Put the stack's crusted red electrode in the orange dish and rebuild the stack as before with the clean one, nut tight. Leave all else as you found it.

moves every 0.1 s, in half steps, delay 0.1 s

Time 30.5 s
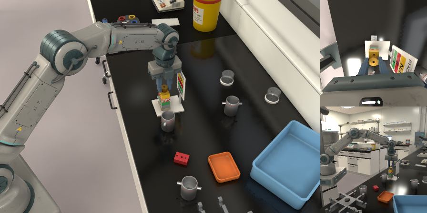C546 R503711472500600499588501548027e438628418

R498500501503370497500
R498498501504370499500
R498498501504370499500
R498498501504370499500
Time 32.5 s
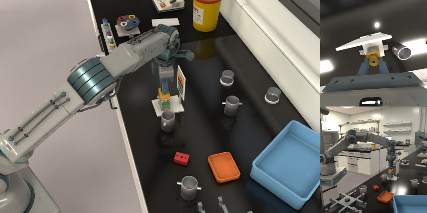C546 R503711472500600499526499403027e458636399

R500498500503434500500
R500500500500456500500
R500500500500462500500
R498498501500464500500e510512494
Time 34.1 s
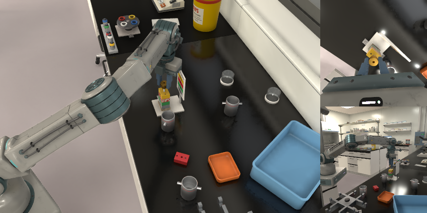C546 R502705473500600500589500454027e466645392

R416500534500504500500
R411542535500504500500
R419568532500506500500e501510513
R435584526501506502500
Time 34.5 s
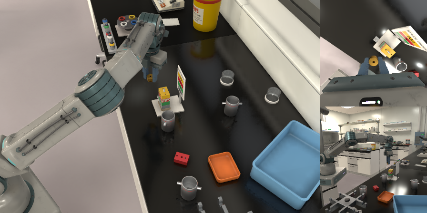C546 R488705479500600500587499451027e462640394

R452596521501506502500
R467598513
R480594507500504500500
R491574502
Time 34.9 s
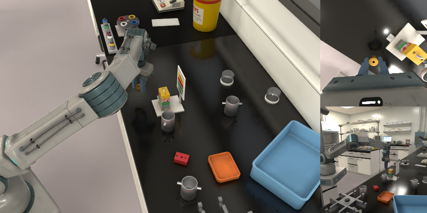C546 R477723483500600500586500448027e464645398

R498546501500502500500
R500520500
R500506500
R500502500500500500517
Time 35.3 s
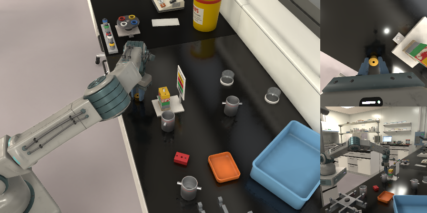C546 R476734483500600500585500447027e465650400

hold
hold
hold
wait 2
R502482499
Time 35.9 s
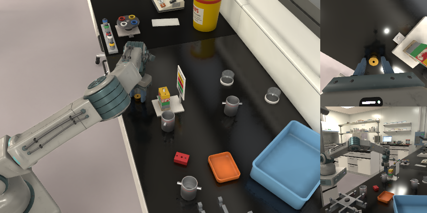C546 R476734483500600500585500447044e465650400

R502464499500502497500e496484490
R507444499507514481500
R512440495512528465520
R518438490520538453500
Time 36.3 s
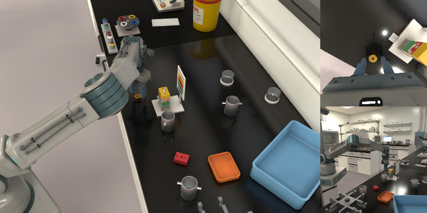C546 R477727483508600503581495442045e464646398

R522442483524540452500
R530448476529540451500e441410475
R537452470531538454500e440422478
R542462463534536454500e444436482
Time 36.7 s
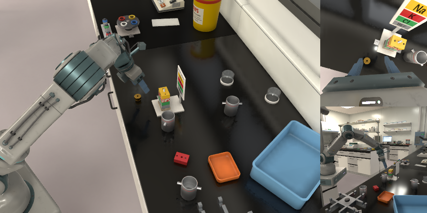C546 R482715480543589513559483421064e453626393

R546470462537536454500e453452488
R552484462543534455500e473476497
R557494468542530457500e498500504
R552506483533520468500
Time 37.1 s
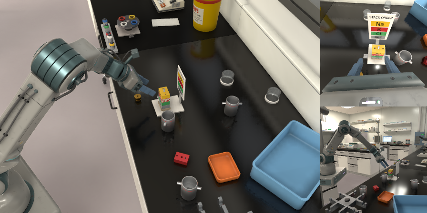C546 R492710472572567521535492407064e444617391

R541512498521510482500
R525512504509504492500
R510504502
hold
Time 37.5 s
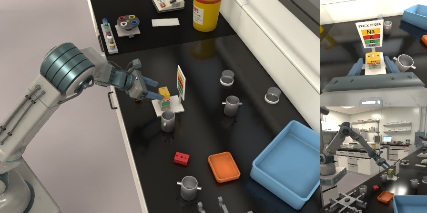C546 R499712471580554524528500404064e448620392

hold
hold
R515506505
R528512510
R535518512
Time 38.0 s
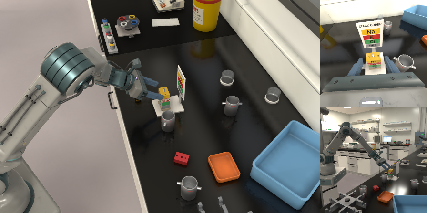C546 R499712472580554524528500404064e448621393

R526516509
R515510505
hold
R503500500
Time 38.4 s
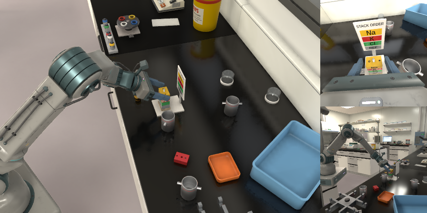C546 R505715473580555524528500404064e451624394

hold
R502500499500500500460
R500500500500500500460
R500500500500500500460
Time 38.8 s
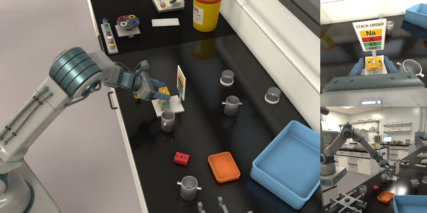C546 R505715474580554524528500404046e451625394

R500500500500500500490
R500500500500500500490
R500500500500500500490
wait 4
R500478500
R500456500e484476485
R500436500e476466479
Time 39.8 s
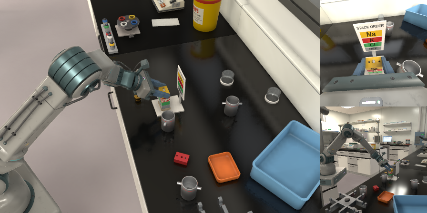C546 R505713474580555524528500404045e451624394

R496436498e470464478
R475454490500498500500e467464481
R450484480e471470485
R433526469e486484496
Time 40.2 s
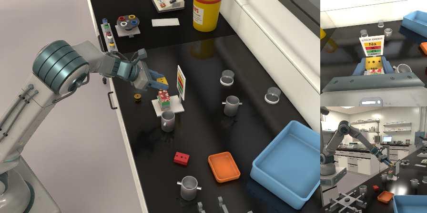C546 R502702472580555524529500404045e445617390

R427560466500498500500e502504509
R434588470e524528521
R449600475498498501500e538548531
R467604484498498501500e547564538
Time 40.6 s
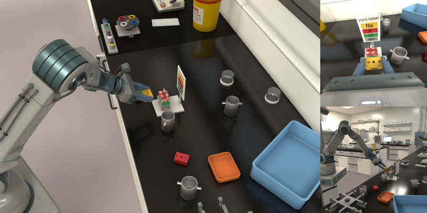C546 R489715466580554526530501405045e445617391

R481596490e546566537
R492568497e534552529
R497538500e519532515
R500514500
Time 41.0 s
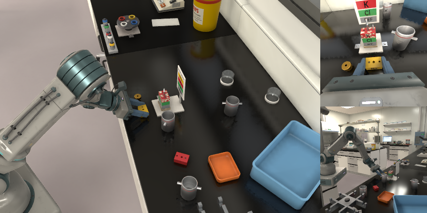C546 R485731465579555526531500405045e453629398

R500508497500500500519
hold
hold
hold
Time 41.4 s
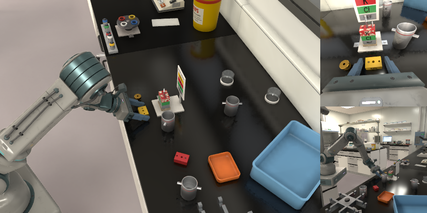C546 R485733465579555526531500405064e455631398

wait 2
R500482503
R501460502498500501500
R504434502496500511500
R508418503493502522500
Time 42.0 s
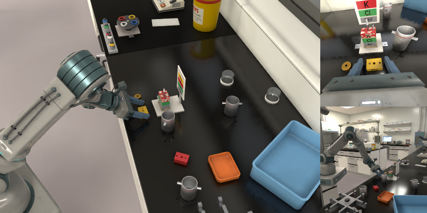C546 R485729465579555526531500405064e453628397

R522412513491502532500e451430447
R537420524489502536500e469456455
R557448532489502536500e504496475
R567480537491500535500e534530494
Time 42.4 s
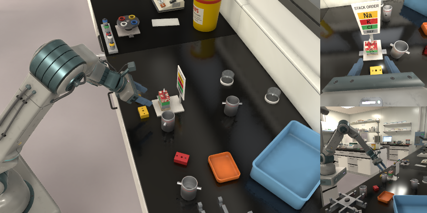C546 R490713467568570521529500404064e444615388

R555510529494500524500e545542506
R537524515496500511500
R514520504
hold
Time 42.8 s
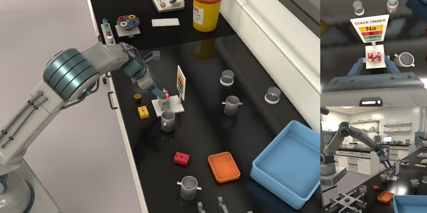C546 R500713472555582517528500404064e451621388

hold
hold
hold
R508516501
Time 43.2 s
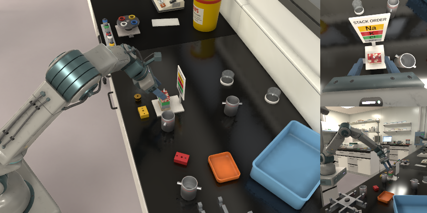C546 R501714472555582516529500404064e451622388

R518530503
R522536504
R520526504
R511516501
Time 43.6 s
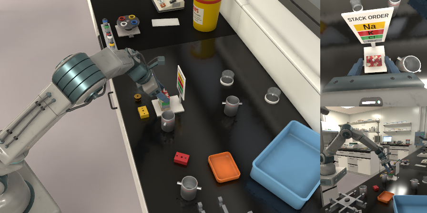C546 R504719473555582516529500404064e453625390

R506506500
R501502502
hold
R500500500500500500460
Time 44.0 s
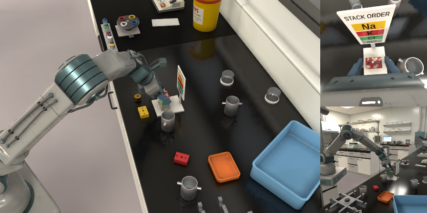C546 R505720473555582516529500404064e455627391

R500500500500500500460
R500500500500500500460
R500500500500500500490
R500500500500500500490
R500500500500500500490
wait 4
R500484500
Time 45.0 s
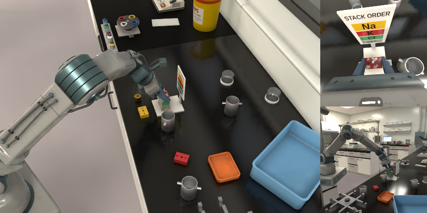C546 R505720473555582516529500404045e455627391

R500466500
R500446500
R500438500e487478479
R502434499
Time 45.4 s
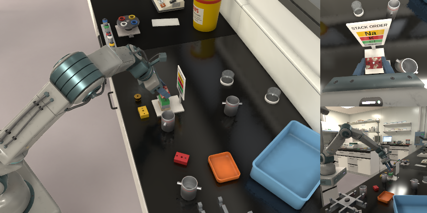C546 R505713473555582516529500404045e453624389

R503434495
R516432478
R533432455
R550446430
